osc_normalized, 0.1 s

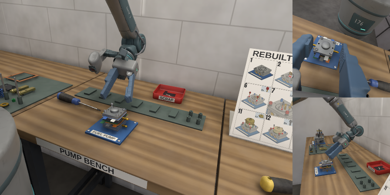R 440 -105 100, -84 0 -54, -3 100 3, 68. Base. Camera -52 -417 372, 85 30 -43, 36 -93 7

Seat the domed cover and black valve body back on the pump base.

[0.001, -0.010, -0.010, -0.004, 0.000, -0.013, -0.51, 0.000, 0.000, 0.000]
